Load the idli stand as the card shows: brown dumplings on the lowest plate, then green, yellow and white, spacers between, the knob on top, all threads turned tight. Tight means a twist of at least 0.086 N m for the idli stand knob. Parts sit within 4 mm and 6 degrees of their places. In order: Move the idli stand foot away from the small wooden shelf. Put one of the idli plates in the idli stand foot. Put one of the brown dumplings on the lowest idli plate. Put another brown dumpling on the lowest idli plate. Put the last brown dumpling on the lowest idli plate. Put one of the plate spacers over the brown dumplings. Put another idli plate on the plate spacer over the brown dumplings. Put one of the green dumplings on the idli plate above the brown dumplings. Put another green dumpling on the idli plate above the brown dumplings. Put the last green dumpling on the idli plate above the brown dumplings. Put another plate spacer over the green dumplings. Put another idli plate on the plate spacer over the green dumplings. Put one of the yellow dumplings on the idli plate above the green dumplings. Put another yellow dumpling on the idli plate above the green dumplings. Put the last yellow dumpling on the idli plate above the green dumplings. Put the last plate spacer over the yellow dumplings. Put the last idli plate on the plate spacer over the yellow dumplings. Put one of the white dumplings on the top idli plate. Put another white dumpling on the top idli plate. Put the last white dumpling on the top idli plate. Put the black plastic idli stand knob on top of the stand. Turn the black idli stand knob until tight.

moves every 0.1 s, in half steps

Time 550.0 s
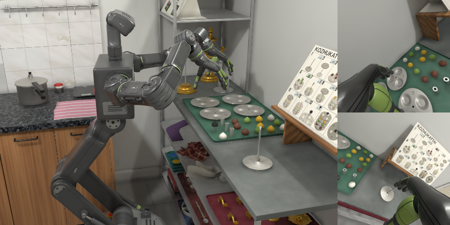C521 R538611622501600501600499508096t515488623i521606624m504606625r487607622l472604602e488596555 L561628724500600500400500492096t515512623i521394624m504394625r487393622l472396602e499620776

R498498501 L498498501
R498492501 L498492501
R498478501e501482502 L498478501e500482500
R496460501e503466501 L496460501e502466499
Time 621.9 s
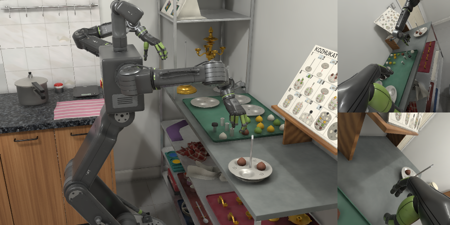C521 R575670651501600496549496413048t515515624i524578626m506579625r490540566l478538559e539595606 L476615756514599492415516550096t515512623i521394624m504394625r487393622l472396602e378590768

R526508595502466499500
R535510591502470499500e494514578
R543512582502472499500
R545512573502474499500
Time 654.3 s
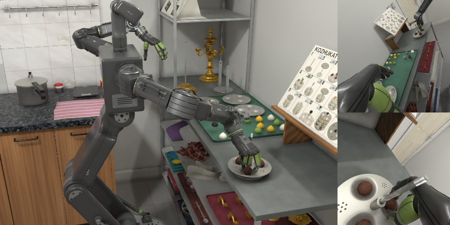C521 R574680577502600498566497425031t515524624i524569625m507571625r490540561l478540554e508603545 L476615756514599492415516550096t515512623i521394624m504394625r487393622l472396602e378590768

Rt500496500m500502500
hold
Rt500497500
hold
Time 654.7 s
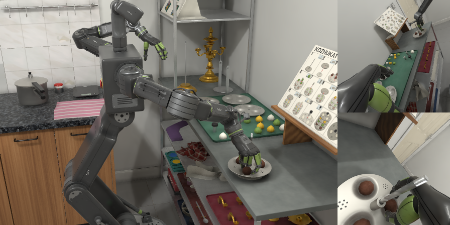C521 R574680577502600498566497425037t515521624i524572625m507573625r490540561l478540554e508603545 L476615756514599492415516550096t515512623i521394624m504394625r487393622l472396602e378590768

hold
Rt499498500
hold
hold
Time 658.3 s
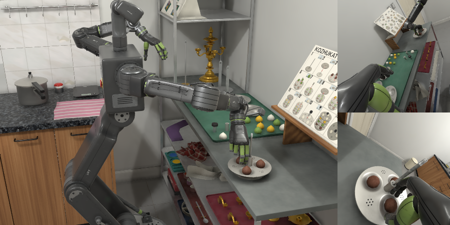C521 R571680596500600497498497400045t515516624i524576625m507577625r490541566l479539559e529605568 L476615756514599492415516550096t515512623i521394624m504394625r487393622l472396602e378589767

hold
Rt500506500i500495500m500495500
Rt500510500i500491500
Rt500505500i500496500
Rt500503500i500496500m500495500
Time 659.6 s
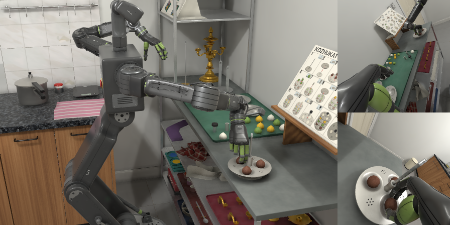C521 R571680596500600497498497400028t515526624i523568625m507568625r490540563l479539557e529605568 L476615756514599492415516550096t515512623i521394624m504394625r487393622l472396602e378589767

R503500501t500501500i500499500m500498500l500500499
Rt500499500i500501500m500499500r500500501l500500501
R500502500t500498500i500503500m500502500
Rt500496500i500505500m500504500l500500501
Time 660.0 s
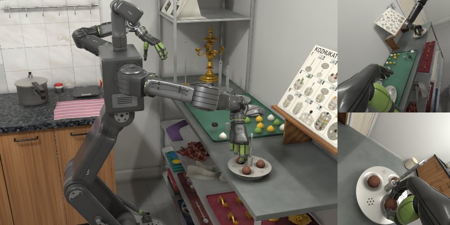C521 R571680597500600497498497400027t515526624i523567625m507568625r490540563l478540556e529605568 L476615756514599492415516550096t515512623i521394624m504394625r487393622l472396602e378589767

Rt500495500i500506500m500506500
hold
Ri501504500
hold
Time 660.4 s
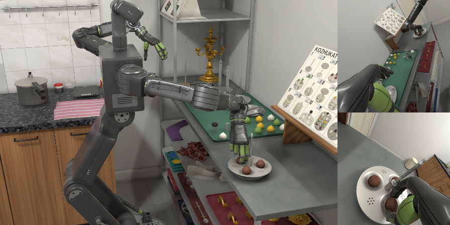C521 R571680597500600497498497400036t515522624i522572625m507573625r490540563l478540557e529606568 L476615756514599492415516550096t515512623i521394624m504394625r487393622l472396602e378589767

Ri501502500
hold
Rt500499501i501502501
hold
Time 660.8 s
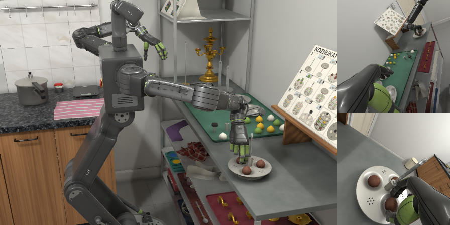C521 R571680597500600497498497400038t515521624i523574625m507574625r490540563l478540557e529606568 L476615756514599492415516550096t515512623i521394624m504394625r487393622l472396602e378589767

hold
R502482499t500498500
R503462501t500504500i501495500m500495500r500500503l501499503
R500444506500496500500t500505500i500494500
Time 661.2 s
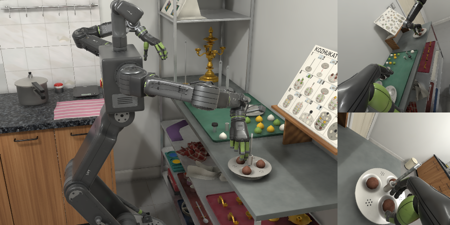C521 R571675597500600497498497400034t515522625i523571626m507571625r490540564l479539558e529604568 L476615756514599492415516550096t515512623i521394624m504394625r487393622l472396602e378589767

R499436515500492500500i500494500m500495500
R498448529500482500500m500499500
R497464537500470500500t500506499i500496499m500497499r500500498l500501498e507478512
R497476546500464500500t500501500i500499500m500499500r500500501l500501500e508478514 Le501504502
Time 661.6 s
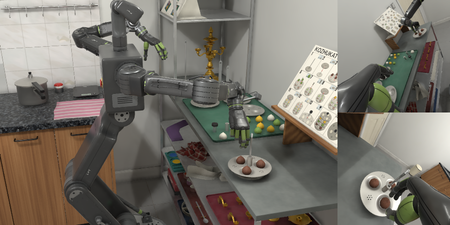C521 R571666602501600497511497401026t515526624i523567626m507568625r490540566l479539559e529599568 L476615756514599492415516550096t515512623i521394624m504394625r487393622l472396602e378588767

R497480553500464500500r500500501
R495484553501464502500r500500501l500500501
R495480553501464502500i500501500
R496482551500464500500
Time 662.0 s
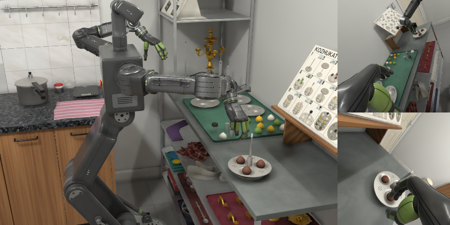C521 R571662614501600497537497407026t515527625i523567626m507568625r490540566l479539559e531596572 L476615756514599492415516550096t515512623i521394624m504394625r487393622l472396602e378589767

R497482553500464500500
R495482553500464500500
R497482553502464499500e506484517
R496482551502464499500e506480521
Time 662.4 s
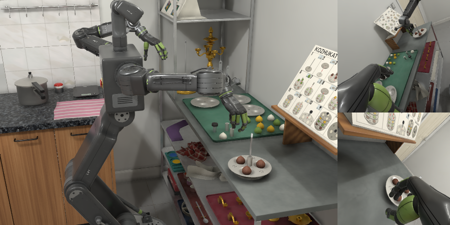C521 R570658627502600498563497423026t515527625i523567626m507568625r490540566l479539559e533594576 L476615756514599492415516550096t515512623i521394624m504394625r487393622l472396602e378589767

R496482551500464500500
R495482553500464500500
R497480553502464499500
R496482551503464501500
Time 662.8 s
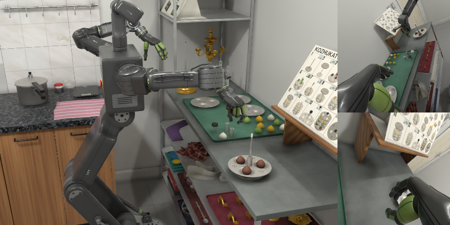C521 R569655638503600498580496440026t515527625i523567626m507568625r490540566l479539559e534591580 L476615756514599492415516550096t515512623i521394624m504394625r487393622l472396602e378589767

R496482551501464502500
R497482553500464500500
R496482551502466499500
R497484542502470499500e502486516
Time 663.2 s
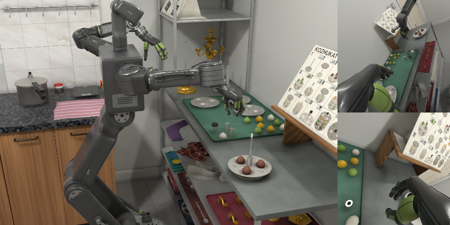C521 R569651650503600499594497465026t515527625i523567626m507568625r490540566l479539559e535589584 L476615756514599492415516550096t515512623i521394624m504394625r487393622l472396602e378589767

R497488531500478500500
R499492515500488500500
hold
R499498496
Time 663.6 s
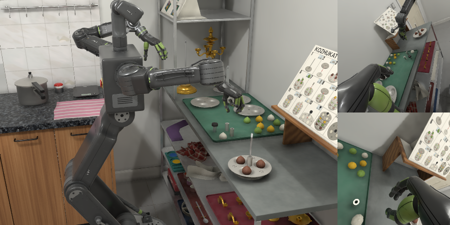C521 R569650654503600499596497473026t515527625i523567626m507568625r490540566l479539559e535587586 L476615756514599492415516550096t515512623i521394624m504394625r487393622l472396602e378589767

hold
B501501501
B504504508
B510510522
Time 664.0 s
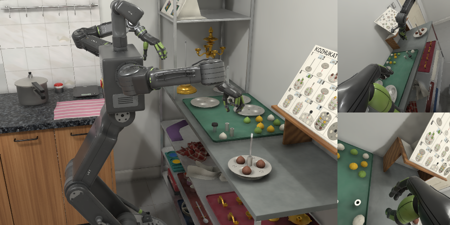C521 R569650656503600500597497474026t515527625i523567626m507568625r490540566l479539559e536587587 L475614757514599492414516548096t515512623i521394624m504394625r487393622l472396602e378589768

B517518538
B523525552
B528530562
B530533568
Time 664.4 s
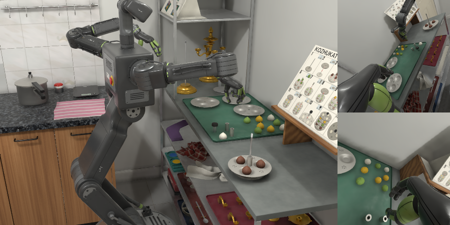C521 R575650691503600500599497490026t515527625i523567626m507568625r490540566l479539559e552587613 L466615776515599495407516534096t515512623i521394624m504394625r487393622l472396602e369589770

B531535571
B530534570
B528531565
B525527556
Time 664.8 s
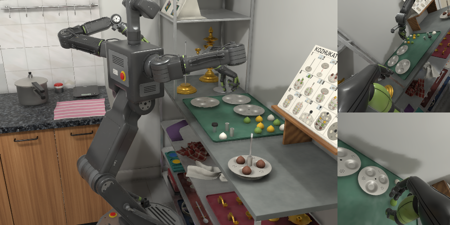C521 R575650735503600500599497510026t515527625i523567626m507568625r490540566l479539559e568587655 L451615796516599497402516514096t515512623i521394624m504394625r487393622l472396602e357589770

B519521543
B513514529
B506506513
hold
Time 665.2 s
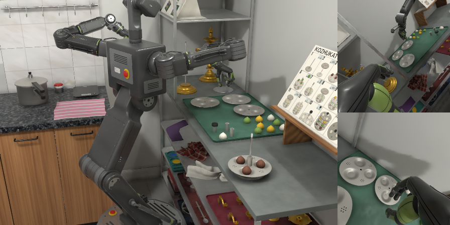C521 R572650751503600500598497518026t515527625i523567626m507568625r490540566l479539559e572587674 L444615803516599499402516507096t515512623i521394624m504394625r487393622l472396602e351589769

hold
hold
hold
hold
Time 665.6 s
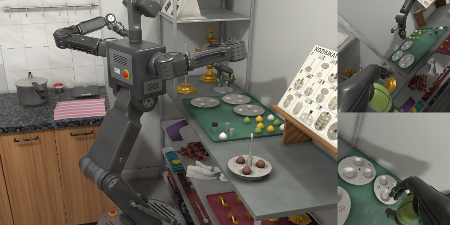C521 R572650750503600501598497517026t515527625i523567626m507568625r490540566l479539559e572587674 L445615802516599499402516508096t515512623i521394624m504394625r487393622l472396602e351589770

hold
hold
hold
R502502495500490500500
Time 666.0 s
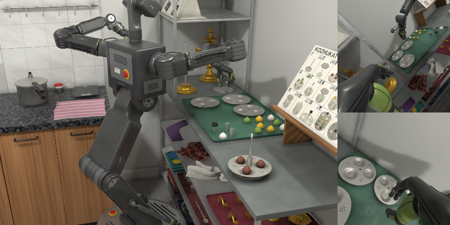C521 R572650750503600501598497518026t515527625i523567626m507568625r490540566l479539559e572587674 L445615802516599499402516508096t515512623i521394624m504394625r487393622l472396602e351589770

R503506497498478501500
R505508496497470499500
R507510495497466499500
R507512495496464500500
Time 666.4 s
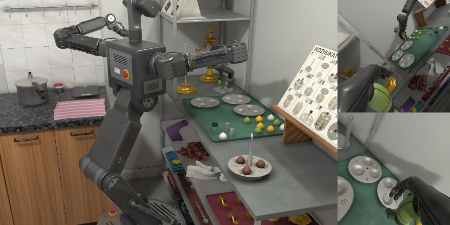C521 R574652750504600499592497540026t515527625i523567626m507568625r490540566l479539559e573589669 L444615802516599499402516508096t515512623i521394624m504394625r487393622l472396602e351589770

R507512495496462500500
R507510495498462501500
R507510497498462501500e501504470
R507510497497462499500e500500472
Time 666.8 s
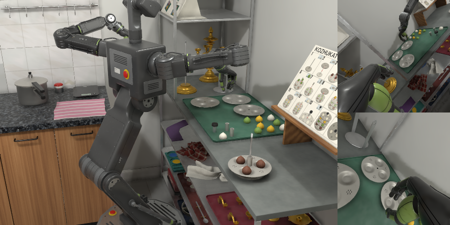C521 R575655749505600497577498564026t515527625i523567626m507568625r490540566l479539559e573590663 L445615802516599499402516508096t515512623i521394624m504394625r487393622l472396602e351589770

R507510495497462499500e500504472
R505512496498464501500e500504477
R505512496496464501500
R507510497496462500500
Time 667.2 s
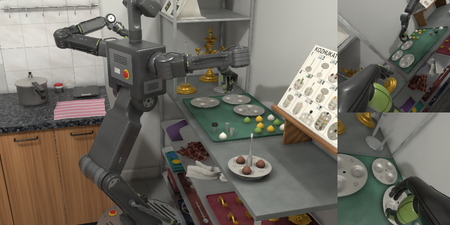C521 R576657749506600496559500581026t515527625i523567626m507568625r490540566l479539559e573591658 L445615802516599499402516508096t515512623i521394624m504394625r487393622l472396602e351589770

R507510495497462499500
R507512495498462501500
R507512495498464501500
R507512495497464499500
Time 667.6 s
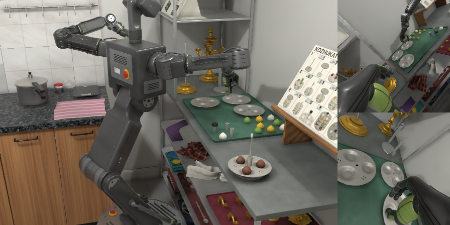C521 R578660749508600495532502595026t515527625i523567626m507568625r490540566l479539559e573592654 L445615802516599499402516508096t515512623i521394624m504394625r487393622l472396602e351589770

R507510497496462500500
R507510497496462500500
R505512496497462499500
R505512496497462499500
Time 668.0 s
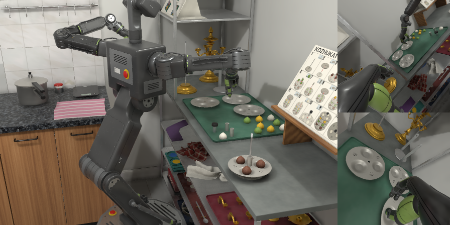C521 R579663748510599495504505600026t515527625i523567626m507568625r490540566l479539559e573593654 L445615802516599499402516508096t515512623i521394624m504394625r487393622l472396602e351589770

R507510495496462500500
R506510498496462500500
R505512496496462500500
R506512498497462499500
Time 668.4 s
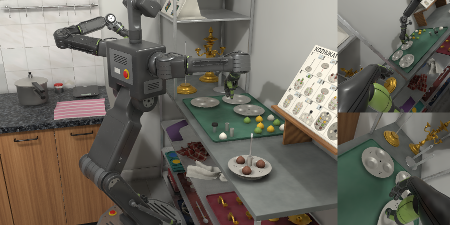C521 R581666748512599494476508597026t515527625i523567626m507568625r490540566l479539559e574597655 L445615802516599499402516508096t515512623i521394624m504394625r487393622l472396602e351589770

R507512495497462499500e502516516
R507512495496462500500
R507510495497462499500
R505510496497462499500
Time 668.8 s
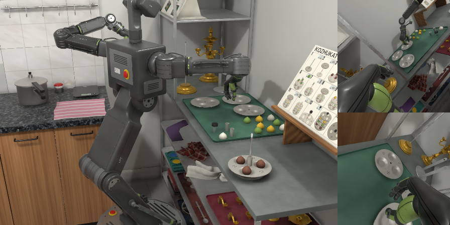C521 R582668748514599496454510588026t515527625i523567626m507568625r490540566l479539559e574601659 L445615802516599499402516508096t515512623i521394624m504394625r487393622l472396602e351589770

R507510495496462500500
R507512497496462500500
R505512496496462500500
R505510496497462499500
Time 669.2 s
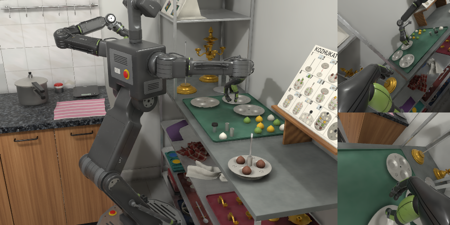C521 R584671747515599497431513571026t515527625i523567626m507568625r490540566l479539559e574605664 L445615802516599499402516508096t515512623i521394624m504394625r487393622l472396602e351589770

R507510495496462500500e497510531
R507510497496462500500e496504540
R507510495496462500500
R507510497497464499500
